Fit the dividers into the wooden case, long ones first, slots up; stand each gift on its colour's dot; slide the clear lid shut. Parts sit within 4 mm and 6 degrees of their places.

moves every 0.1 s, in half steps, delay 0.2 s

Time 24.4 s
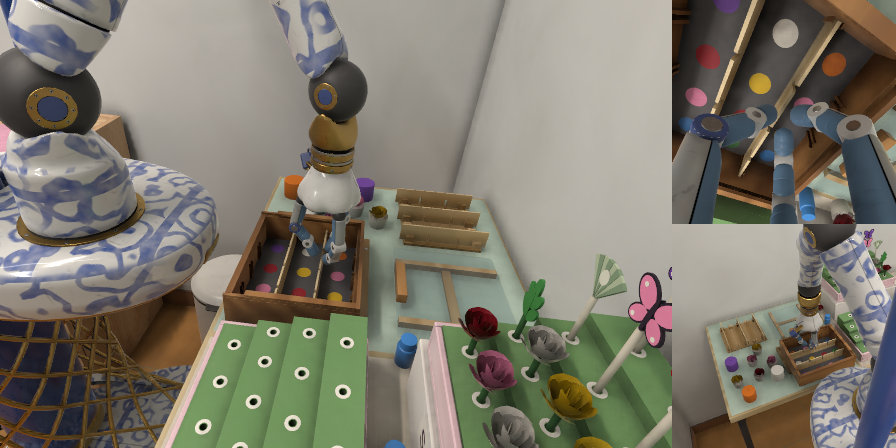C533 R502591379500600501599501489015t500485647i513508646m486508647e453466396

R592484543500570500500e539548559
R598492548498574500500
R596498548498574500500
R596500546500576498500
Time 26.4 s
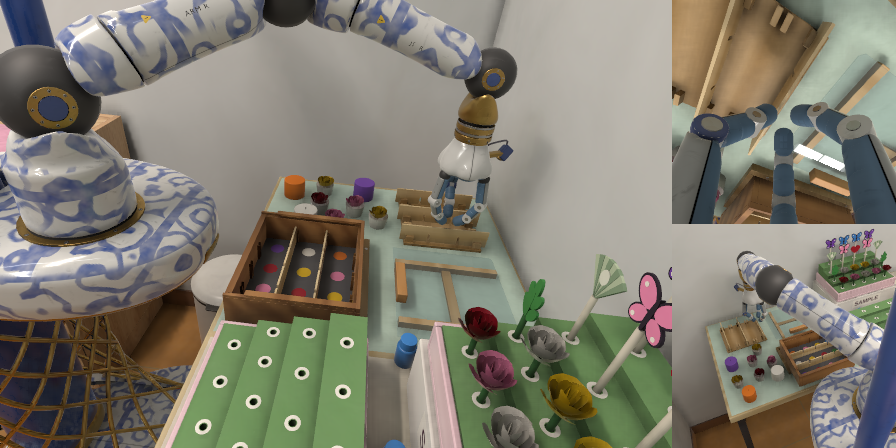C533 R559590406500600500493500400015t500485647i513508646m486508647e481507415

R498526500t500505500i496497500m505497500
R500514500t500505500i495497500m506497500
Rt500501500i495497500m506497500
R500500500t500502499i499499499m504497499
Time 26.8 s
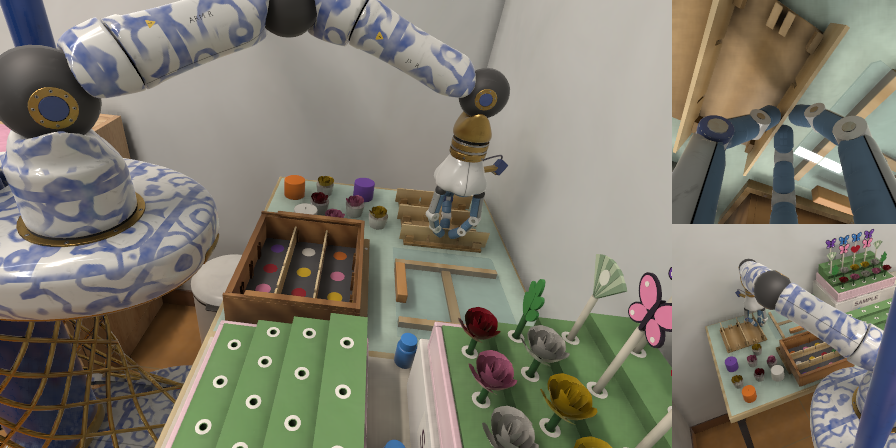C533 R559597406500600500493500400008t500488647i511506647m490506647e482511416

Rt500510495i489493493m511492492
Rt500519488i480488484m520487483
Rt500525484i474484478m526484477
Rm524484478
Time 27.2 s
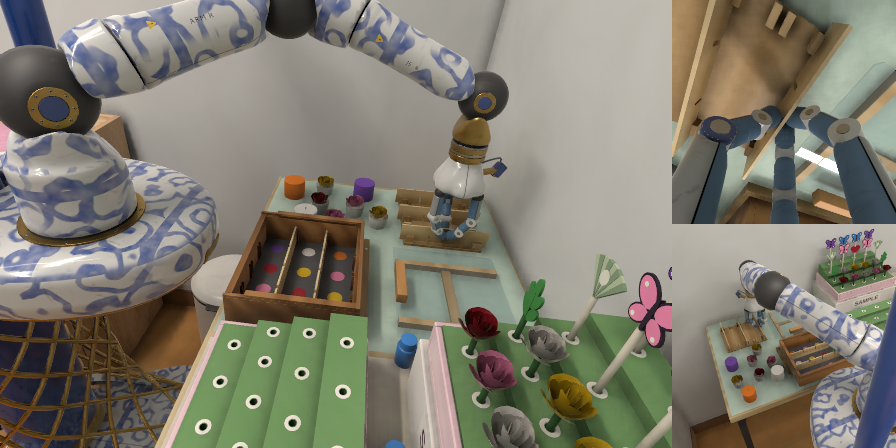C533 R559598406500600500493500400002t500489647i507505646m494504647e482511416

R500498498
R500490498t500522486m525484478
R500476500
R500462500
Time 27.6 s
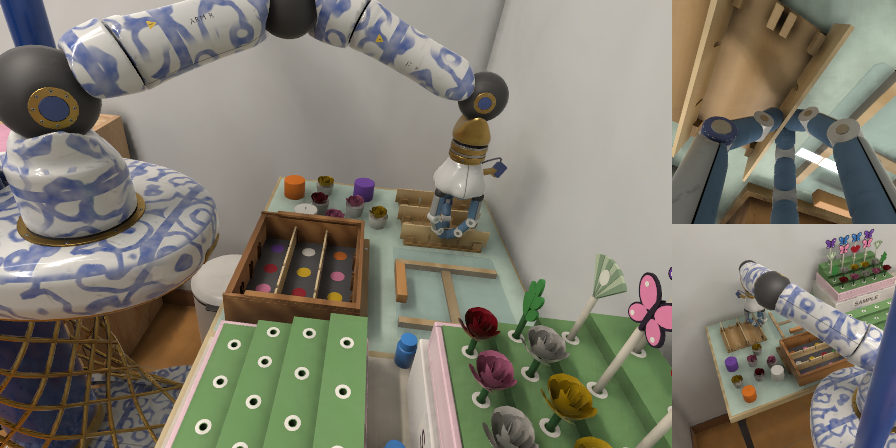C533 R559598406500600500493500400000t500491646i506504645m495504646e482511416

R500452500
R495442495
R483434489
R462444474500496500500
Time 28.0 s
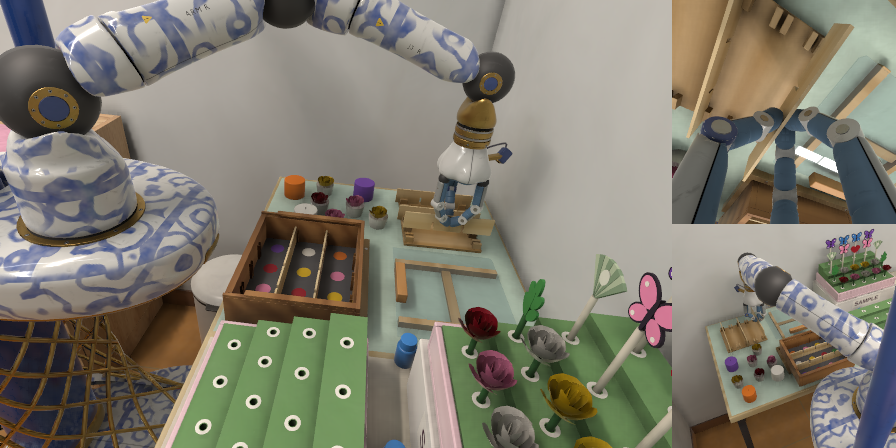C533 R559590406501600500493500400000t500491646i506504645m495504646e481507415

R433470451500494500500e454438511
R411490437500492502500
R403496434500490502500
R402498432500490502500
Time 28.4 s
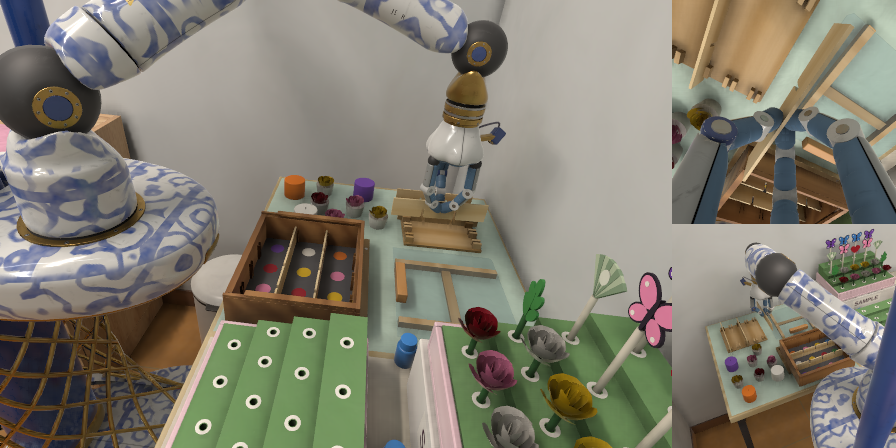C533 R549580399501600500496500400000t500491646i506504645m495504646e474496416

R402500432498490502500
R402500432498490502500
R402500432498490502500e455450477
R402498430500492502500e458454471
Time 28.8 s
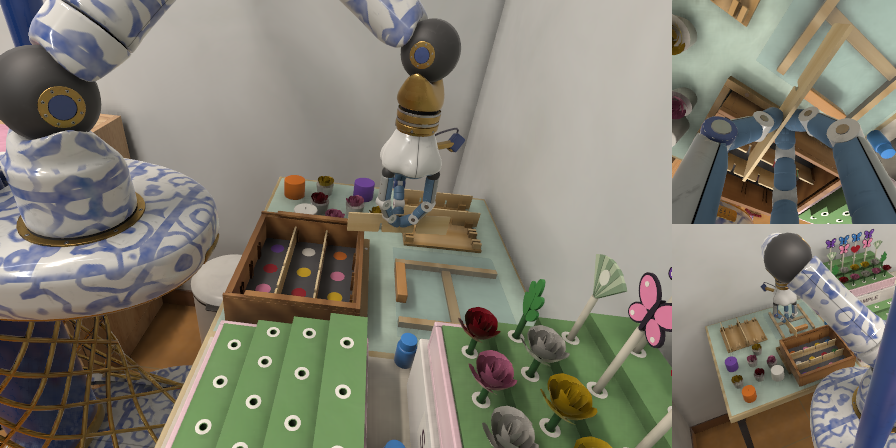C533 R528580385501600501503501400000t500491646i506504645m495504646e463482414

R403500432500492502500
R403500432498490502500
R403500432498490502500
R418506442498492502500
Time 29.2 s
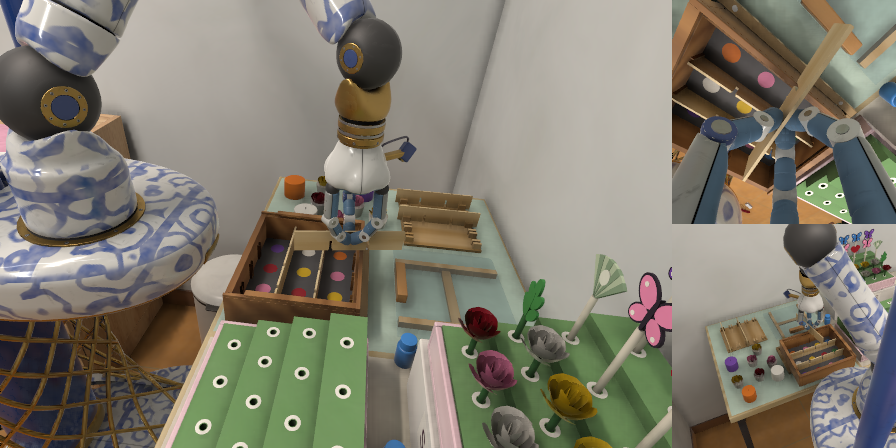C533 R508580371501600501510501400000t500491646i506504645m495504646e453471407

R444516459499494504500
R469518477
R487510490
R496502497498500500500
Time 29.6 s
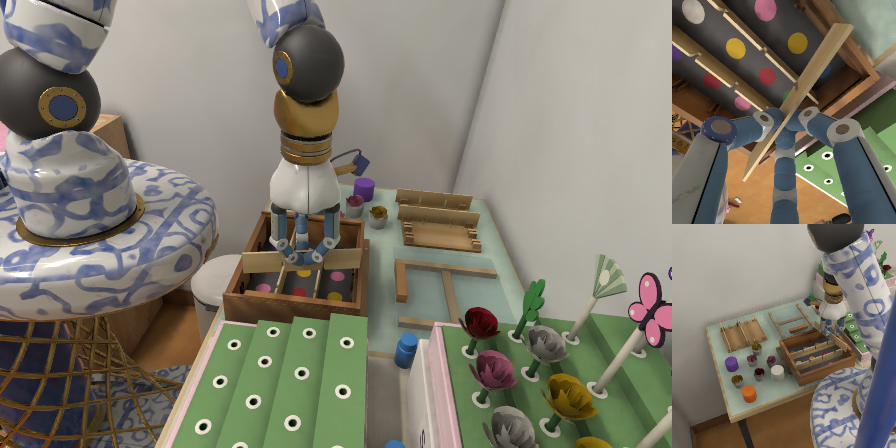C533 R493583360500600501515501401000t500491646i506504645m495504646e447464398

hold
hold
hold
R498516500
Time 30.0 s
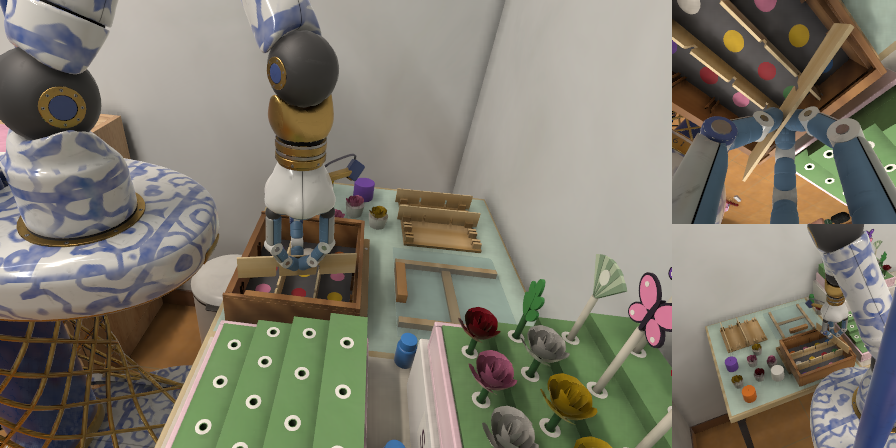C533 R492583360500600500515500401000t500491646i506504645m495504646e448464397

R498528502502504500500
R498526502502514500500
R498514500502526500500
R498510500500532500500
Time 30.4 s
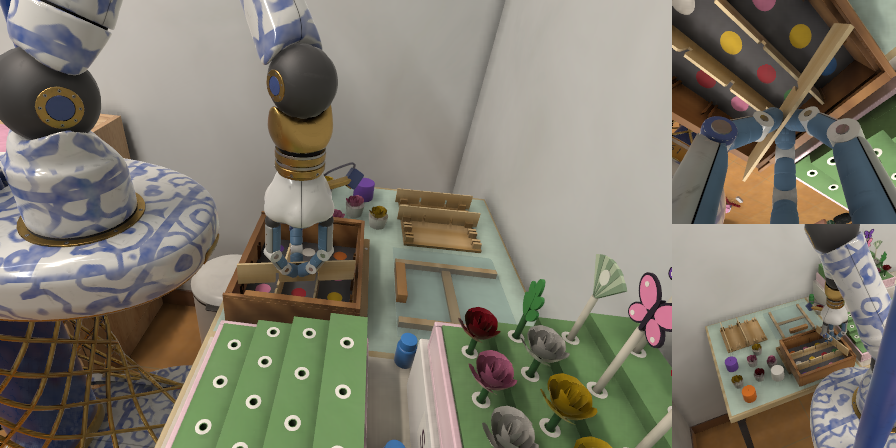C533 R492587360500600501513501401000t500491646i506504645m495504646e450465397

R500508500500532500500
R500504500500520500500
hold
R500500500
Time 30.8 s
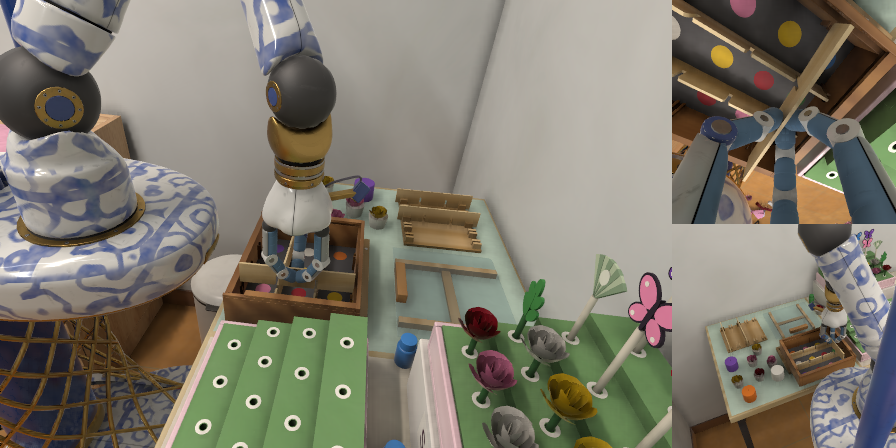C533 R492589360500600501492501400000t500491646i506504645m495504646e453467399

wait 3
R500506500500500498500
R500514500
R498518500
R498522500
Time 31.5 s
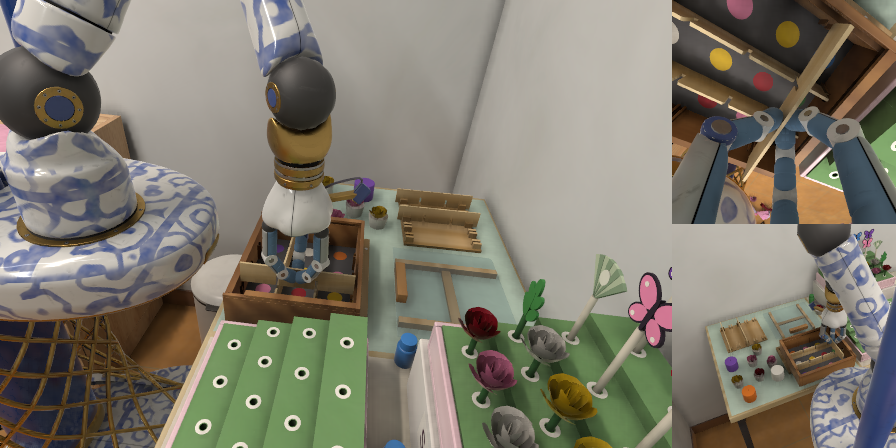C533 R492590360501600501490501400000t500491646i506504645m495504646e454468399

R500528500e526516502
R500532500
R500530500
R498522500
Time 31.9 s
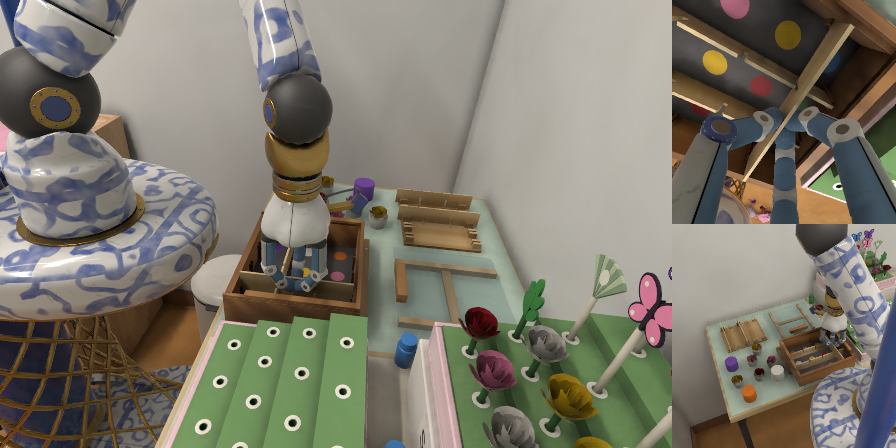C533 R491595360501600501490501400000t500491646i506504645m495504646e457470399

hold
R500502500
R500502500
hold
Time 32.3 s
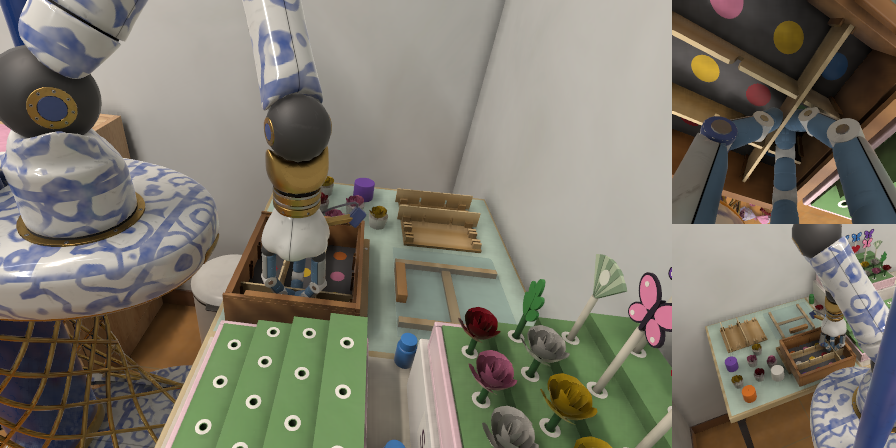C533 R492599360501600501490501400000t500491646i506504645m496504646e461472398

Rt500517490i481488485m520487484
Rt500506497i493496496m507495496
Rt500499500i501500500m499500500
Rt500499500i501501500m499501500
Rt500499500i501501500m499501500
Rt500498500i502501500m498501500
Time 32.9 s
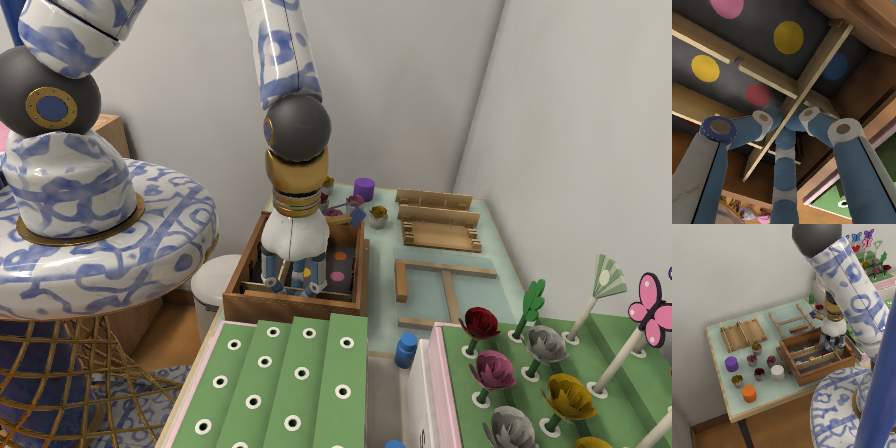C533 R491599360501600501490502400001t500490646i506505645m495505646e461472398

Rt500496500i504502500m496502500
Rt500496499i505502500m495502500
Rt500499499m494503500
Ri506503501m493503501
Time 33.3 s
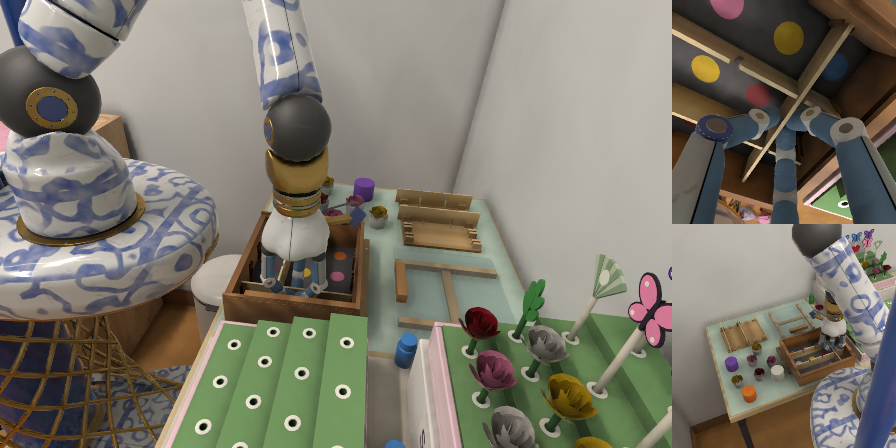C533 R492599360501600501490501400004t500487647i507505645m494505646e461472398

R500500500t500501500i507503502
R500490500m492503502
R500478500i507502503m492502503
R500464500i503501502
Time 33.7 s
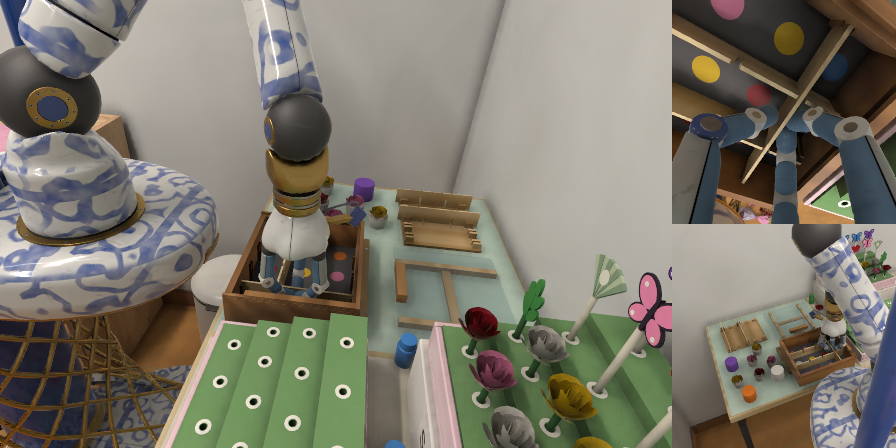C533 R492599360501600501491501400006t500486646i508507643m494506644e461472398

R504456503i500499501m499500501
R518454515t500499500
R539456535t500499501i499499500
R560466556
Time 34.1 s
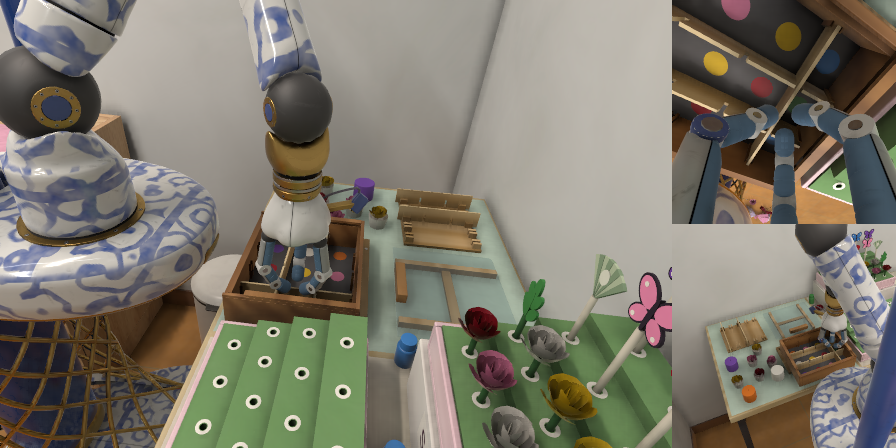C533 R492593360501600501490501400015t500486646i514509646m486508646e455468399

R576478571
R583490578500498500500e516536553
R584496580
R584498580
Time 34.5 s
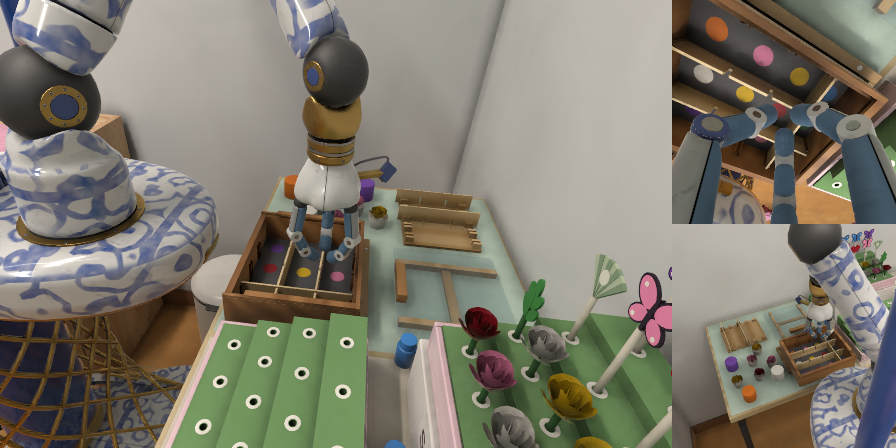C533 R503585371501600501490501400015t500485647i513507646m487508646e452470406

R585500578
R585502578
R585502578500498500500
R585502578
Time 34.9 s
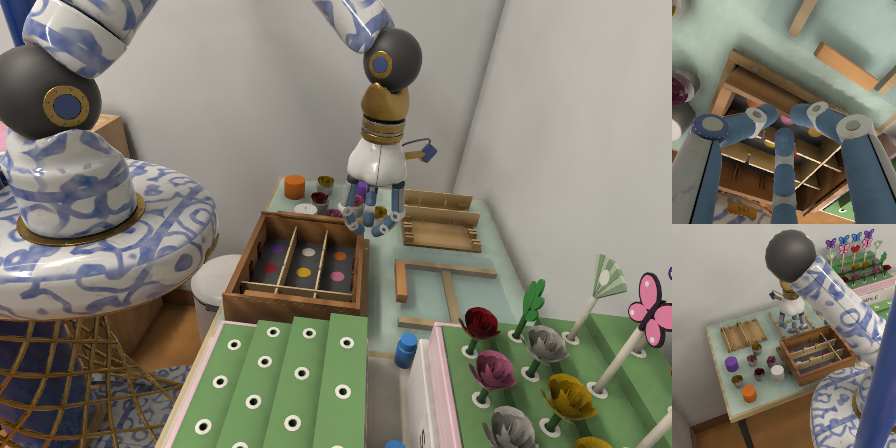C533 R521584387500600500491500400014t500485647i513507646m487508646e458479416

R585502578
R587502579e542564515
R585504576
R580506571502498498500
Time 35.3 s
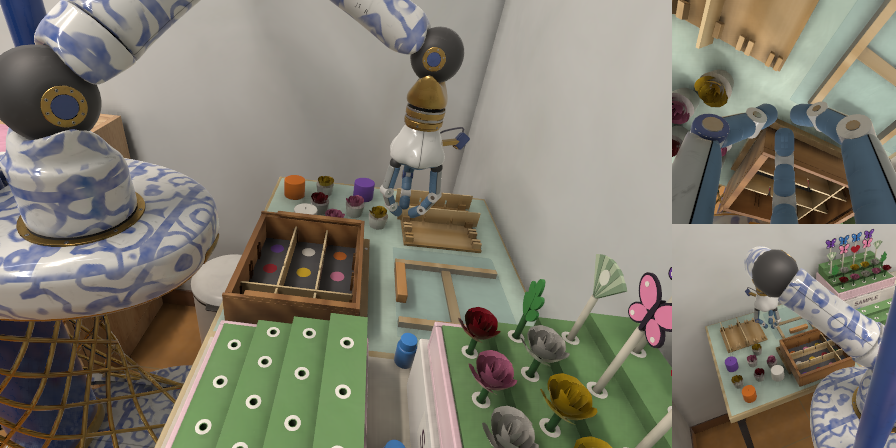C533 R536584402499600499492499400014t500485647i513507646m487508646e466491421

R571508564
R555512549
R539516533
R524512516
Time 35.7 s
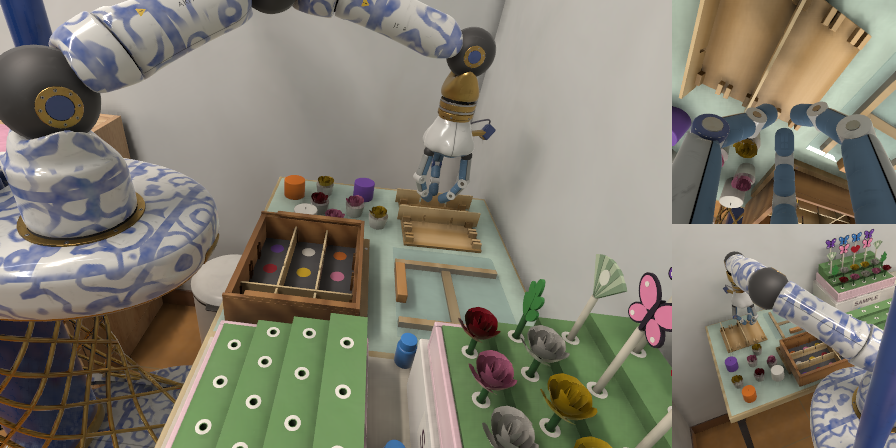C533 R555585420499600499493499400014t500485647i513507646m487508646e476505421

hold
hold
hold
R500516498
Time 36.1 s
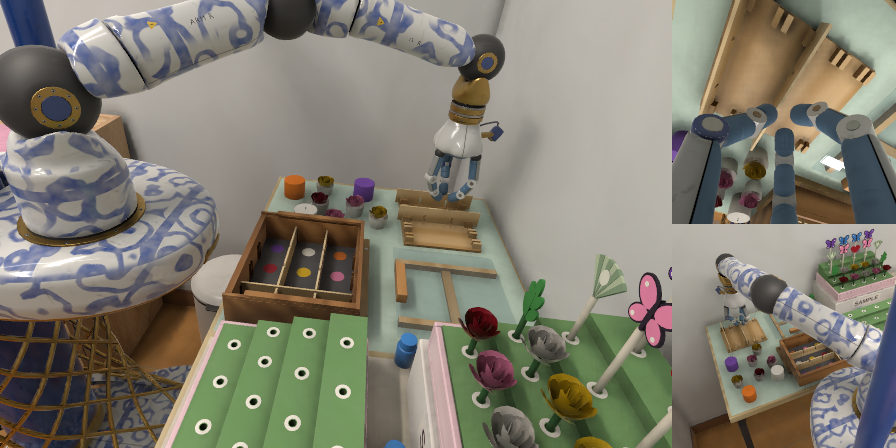C533 R560587424500600499493499400014t500485647i513507646m487508646e480512419

R500534498
R500540498
R500534498t500503500i498499500m502498500
R500530498t500506500i496498500m504497500
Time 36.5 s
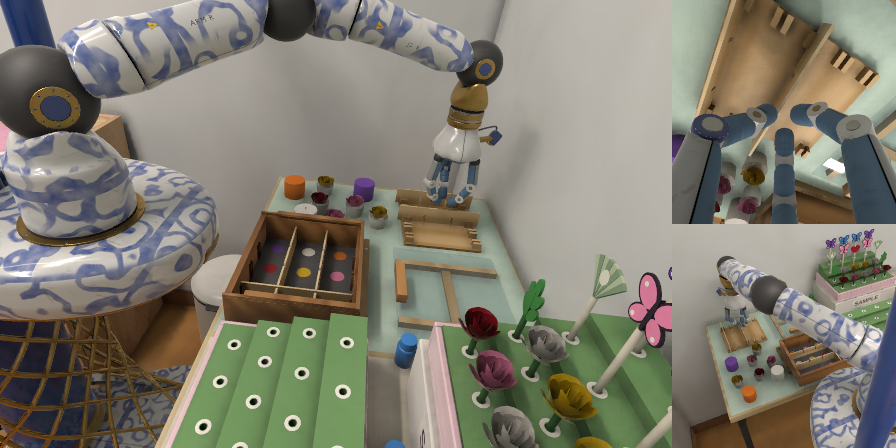C533 R560591424500600500493500400014t500485647i513507646m487508646e481513419

R500524500
R500514500t500506500i496498500m504497500
Rt500500499i496497500m504497500
Rt500500499i501500500m505497500
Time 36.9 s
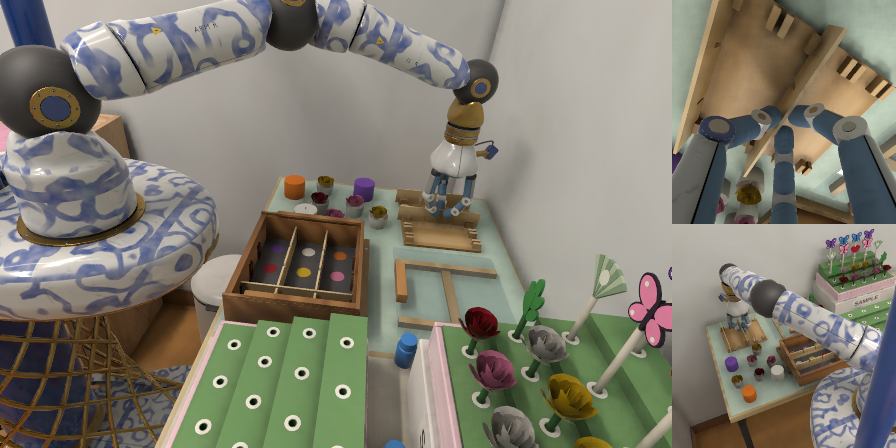C533 R560597424500600500493500400007t500489647i510506647m490506647e482516419

Rm505496500
Rt500507497i494496496m506496496
Rt500516492i482489489m516490488
Rt500524486i474484480m524485478
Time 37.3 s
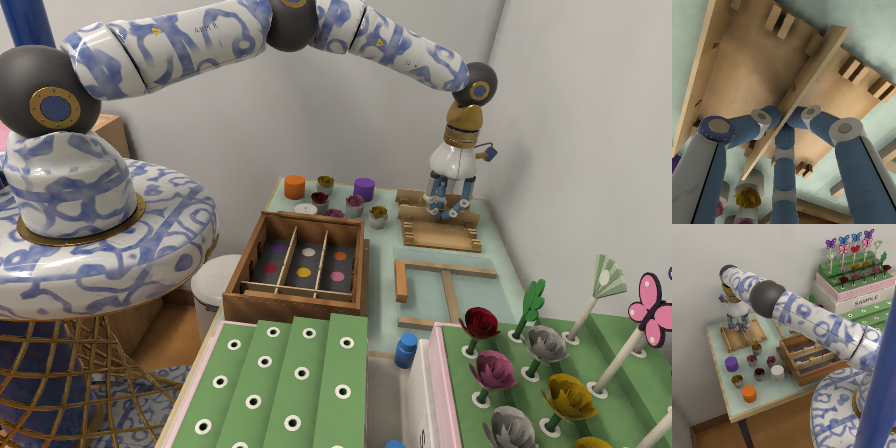C533 R560598424500600500493500400005t500488647i509506647m493505648e482516419

Rt500524485i474484478m526484477
R500490500
R500476500
R500462500
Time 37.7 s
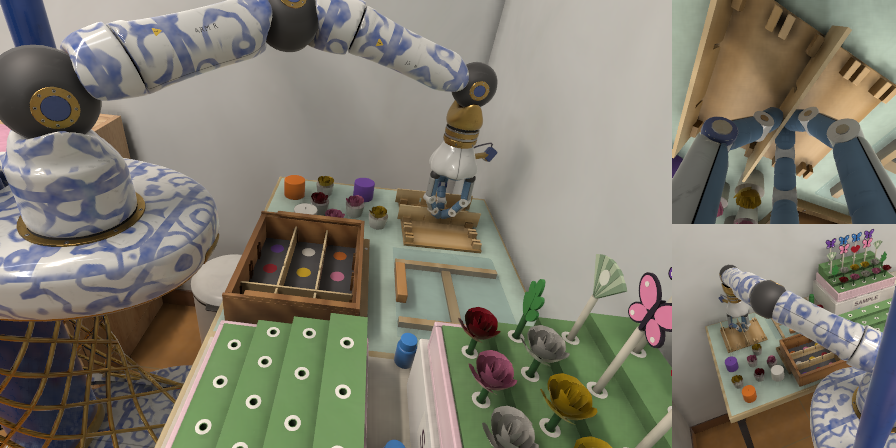C533 R560598424500600500493500400000t500491646i506504645m495504646e482516419

R500452500
R493446495e487474504
R480440485500498500500
R462442472500496500500
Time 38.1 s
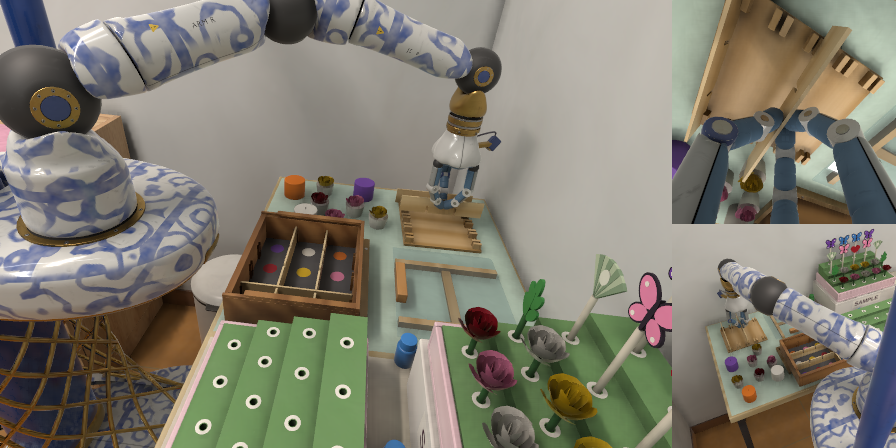C533 R560592424500600500493500400000t500491646i505504645m495504646e481512419

R439452452500494500500
R423468439500492502500
R413480434498492502500
R412490431498492502500
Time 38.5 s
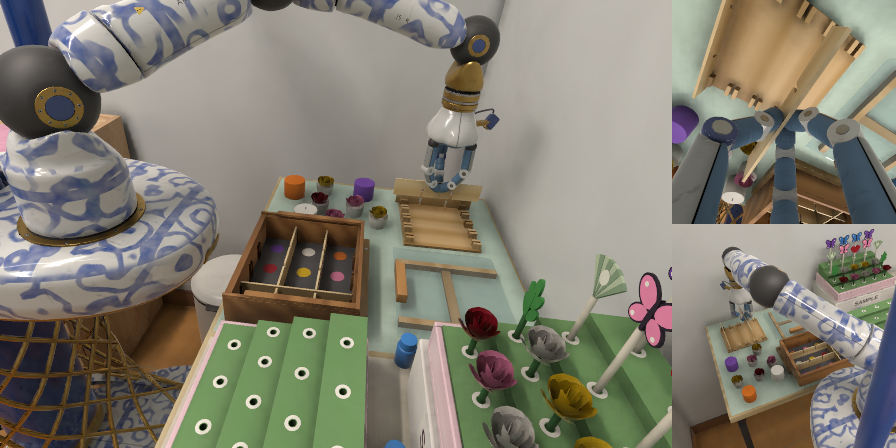C533 R553580418501600501495501400000t500491646i505504645m495504646e473500421

R410496431498492502500
R410498431498490502500e449444488
R412498431498490502500e450448482
R411500433500492502500e453450474
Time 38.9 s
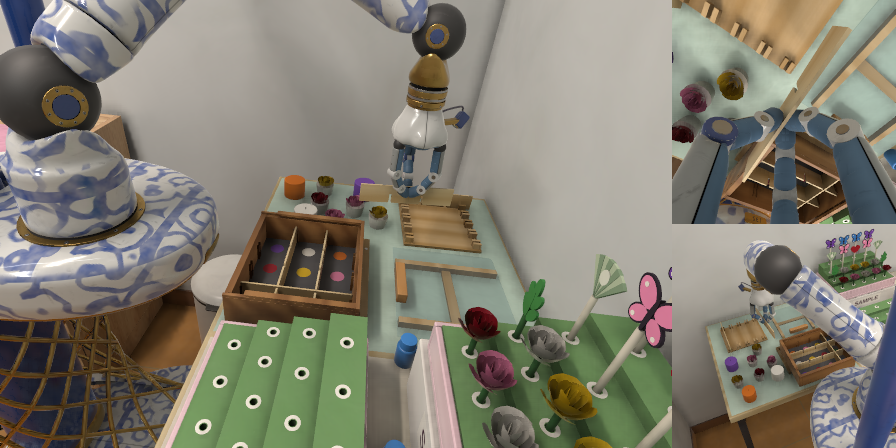C533 R537577406501600501501501400000t500491646i505504645m495504646e461484419

R412500431500492502500
R412500429498492502500
R412504431498492502500
R417508436498492502500
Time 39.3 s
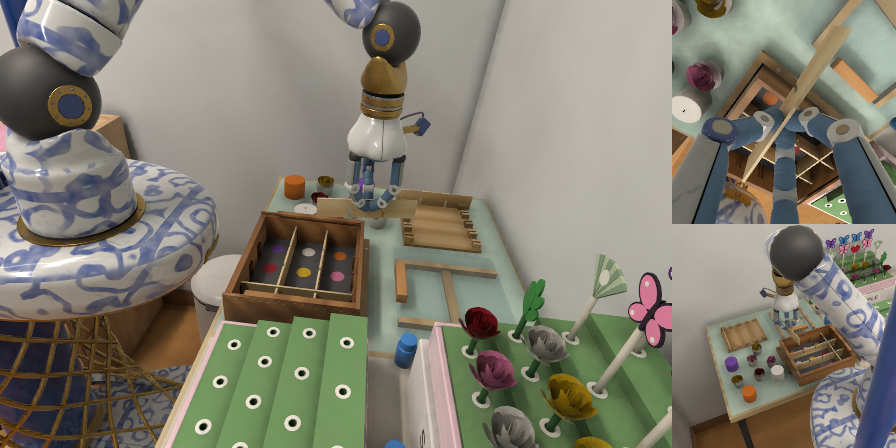C533 R516577390501600501508501400000t500491646i505504645m495504646e450473414

R428514442498492502500
R444520455
R460526469500496502500
R477524482
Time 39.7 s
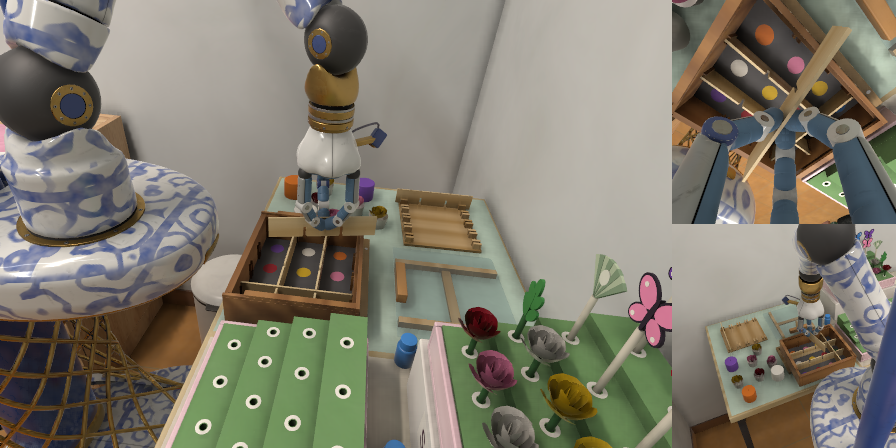C533 R499579377501600501514501401000t500491646i505504645m495504646e443464404

hold
hold
hold
R500508500
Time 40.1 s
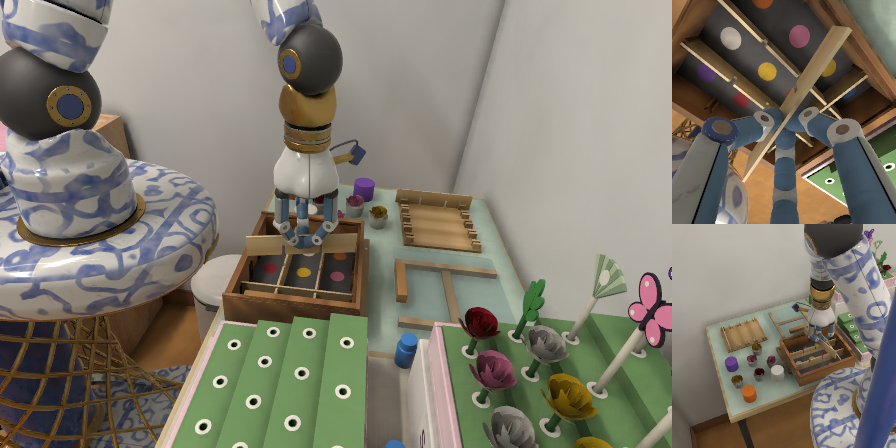C533 R493583372500600501515501401000t500491646i505504645m495504646e444464401

R498518498
R496522497500502500500
R496520499502504500500
R498514500502514498500
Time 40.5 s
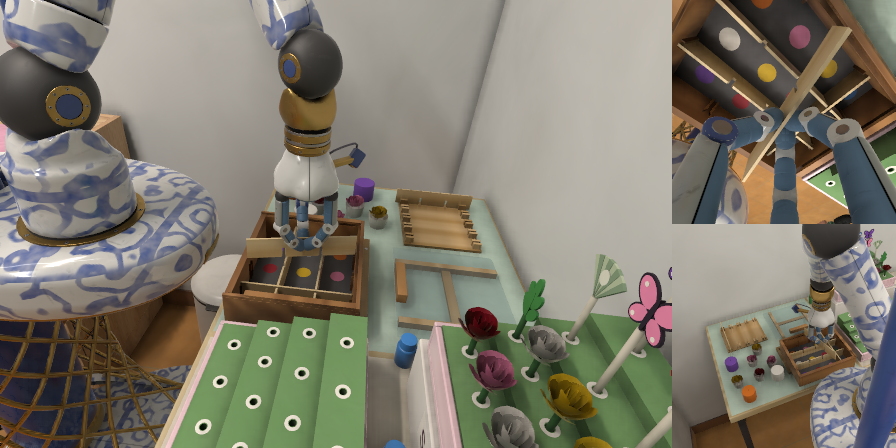C533 R493585372500600501515501401000t500491646i505504645m495504646e445464402

R498510500500526498500
R498510498500532500500e509512520
R500508500500530500500
R500504500500520500500
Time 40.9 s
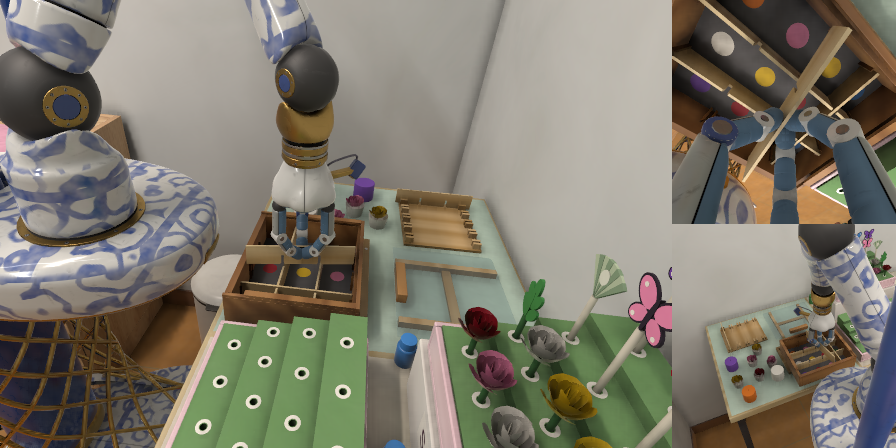C533 R493589372501600502505502400000t500491646i505504645m495504646e448466403

hold
hold
R500500500
hold
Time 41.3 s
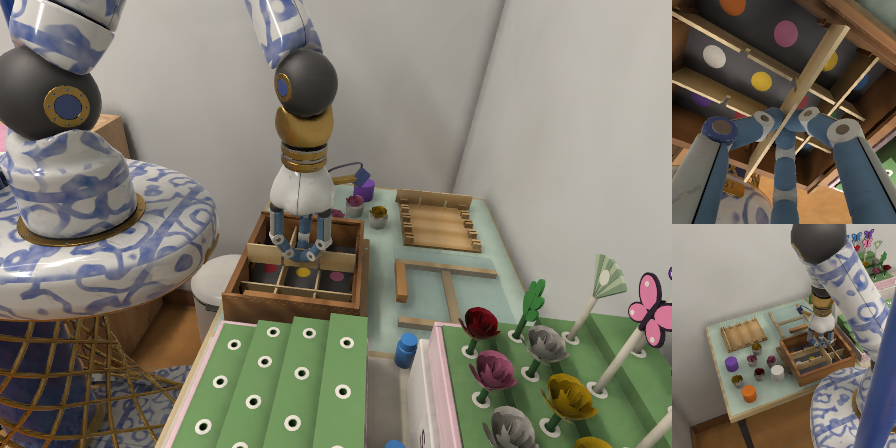C533 R492590372501600502490502401000t500491646i505504645m495504646e449468405

hold
R502498502500502500500
R504498503502504500500
R502504502
R500510500
R500516500
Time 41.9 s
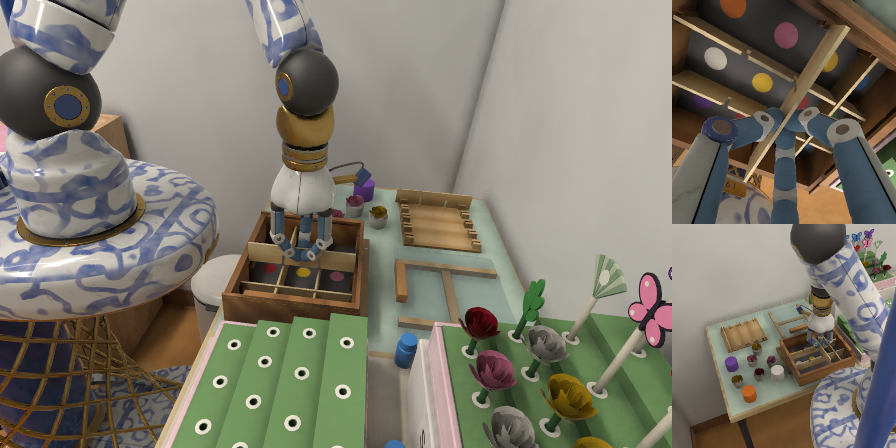C533 R493590372501600502489502401000t500491646i505504645m495504646e449468405

R500522500
R498528500
R500532500
R500530500
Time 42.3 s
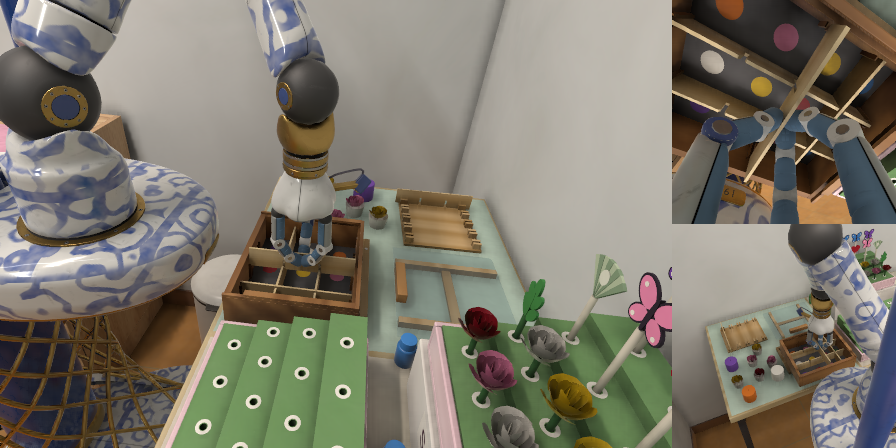C533 R493593373501600502488502401000t500491646i505504645m495504646e452469405

R500522500i475485479
R500512500
hold
hold
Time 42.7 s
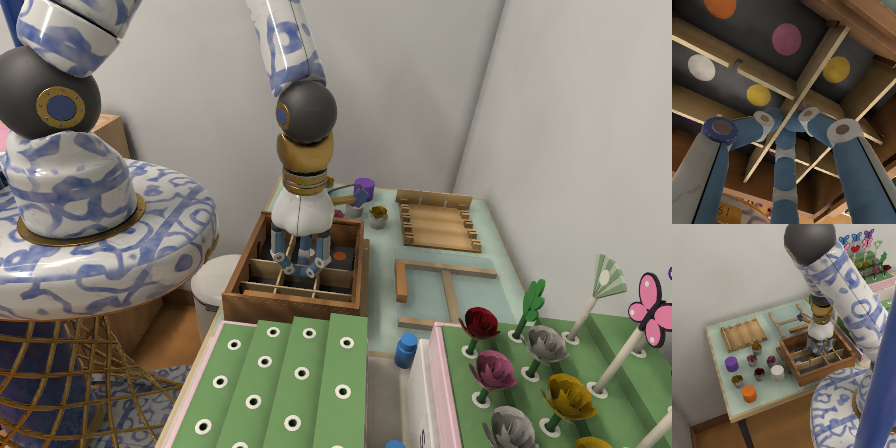C533 R493599373501600502489502401000t500491646i505504645m495504646e456472405

Rt500517490i481488485m520487484
Rt500506497i493496496m507495496
Rt500499500i501500500m499500500
Rt500499500i501501500m499501500
Rt500499500i502501500m499501500
Rt500498499i502501500m499501499
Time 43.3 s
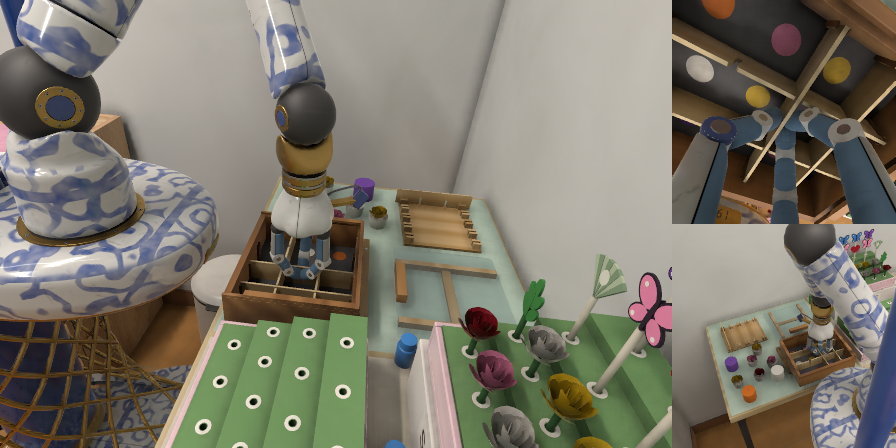C533 R493599373501600502488502401002t500489647i506505645m494505647e457472405

Rt500496499i506502500m495503499
Rt500495500i508503502m493503500
Rt500497500i510504502m491503500
Ri512504504m490503502
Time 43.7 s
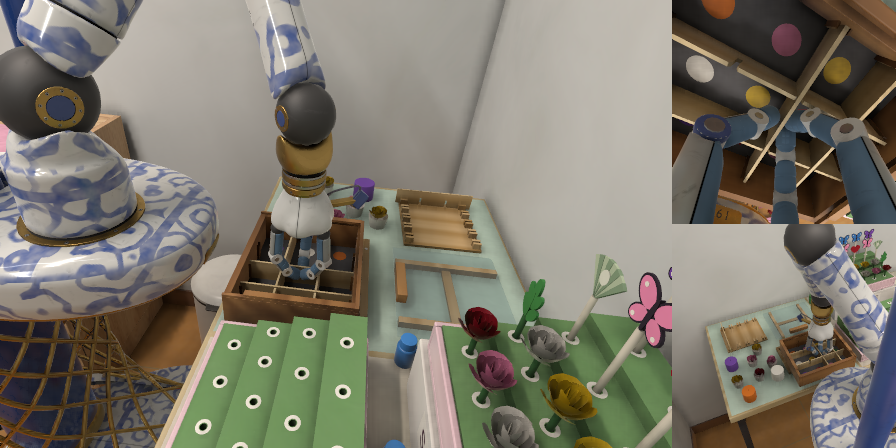C533 R493599373501600502488502401004t500487646i506505644m493506646e457472405

R500498500i513504504m489503503
R500474500i514504505m489502504
R504448503i513503504m490502504
R517438519i505501502m498500502
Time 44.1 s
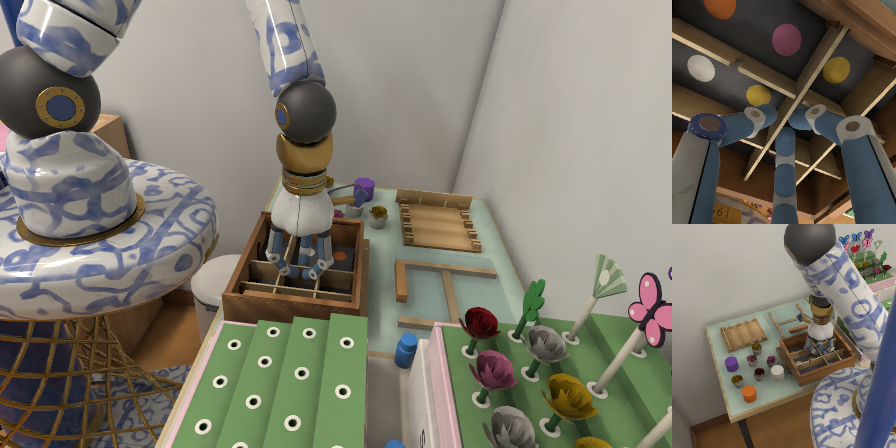C533 R493598373501600502489502401014t500484646i512508645m488508645e456472405

R536448538i496498499m504499499
R561464560i493498499e487514541
R577478575500498500500m504499499e506530552
R584488584i496499499
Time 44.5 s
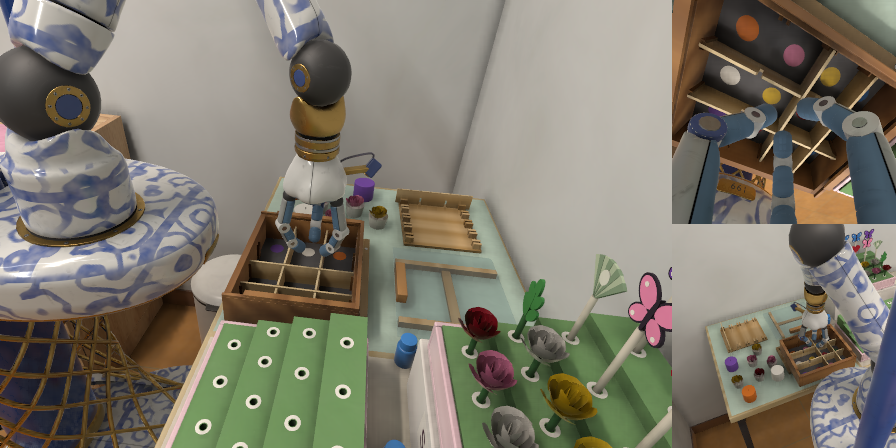C533 R498587378501600502488502401021t500484646i519509648m484509647e448468407

R584494586500498500500
R584498584
R584502584500498498500
R584502586
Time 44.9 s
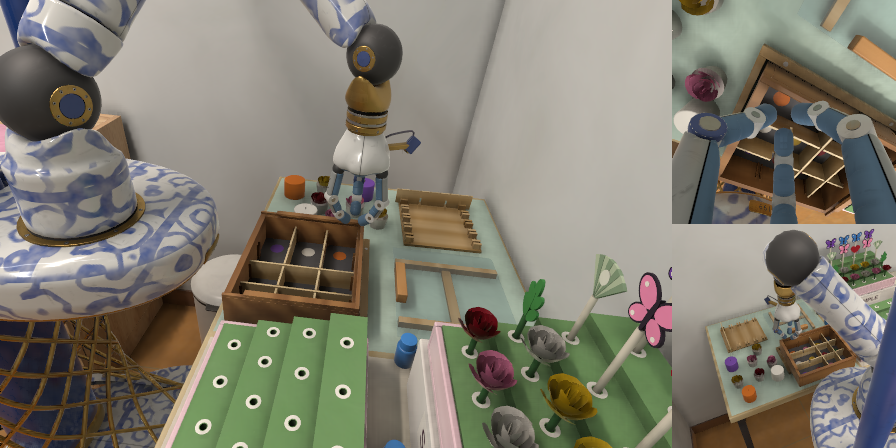C533 R515584395500600501490501401016t500484646i514508647m486508647e451476417

R584502584500498498500
R586502585
R585502586502498498500e548568518
R586502585502498498500
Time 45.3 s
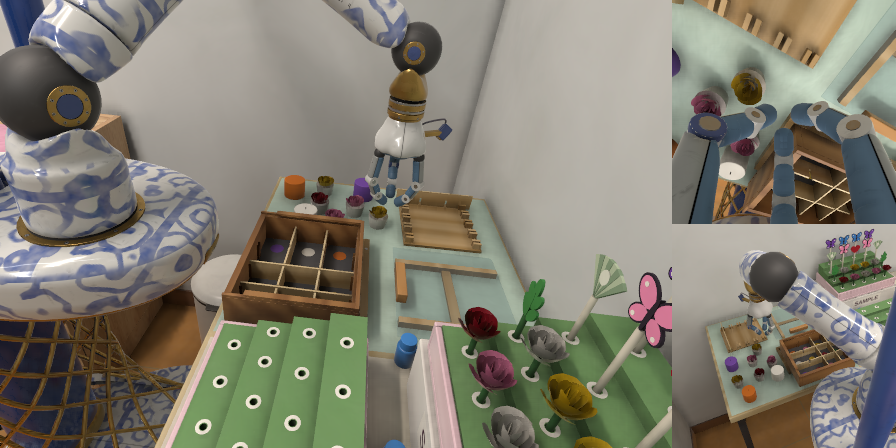C533 R533584413500600500491500400016t500484646i514508647m486508647e459487424

R584502582
R581504578502498498500
R574508570
R558512554
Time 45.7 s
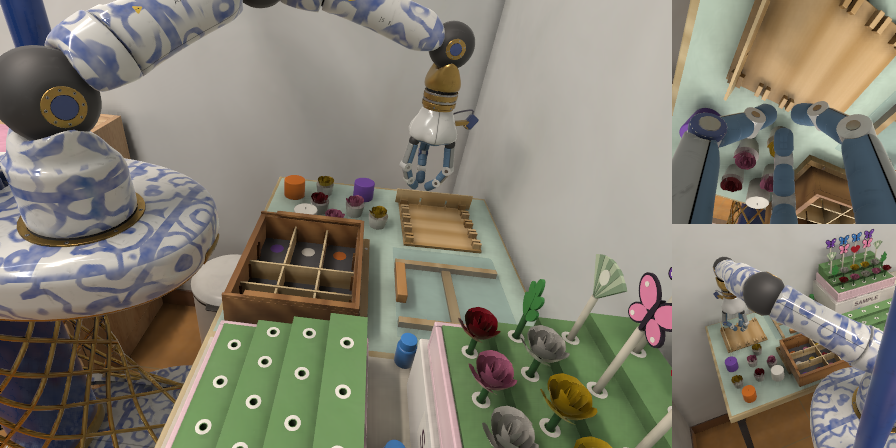C533 R551584431500600500492500400015t500484646i514508647m486508647e470502426

R541516537502500498500
R521510520
hold
hold
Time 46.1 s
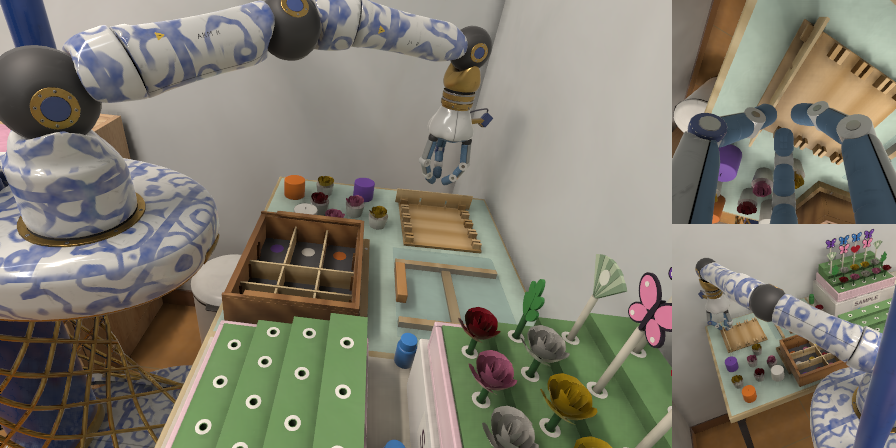C533 R561587441500600499493499400015t500484646i514508647m486508647e482519419

hold
R502518498
R502534498
R500540500
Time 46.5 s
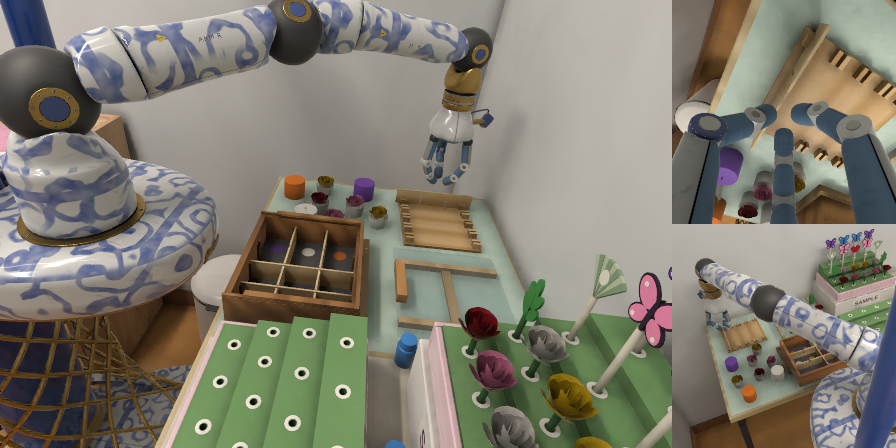C533 R562587442501600500493500400015t500484646i514508647m486508647e483521419

R500534500t500502501i497498500m503499500
R500528500t500504501i495497500m505497500
R500524498t500504500
R500514500t500506500i495497500m505497500
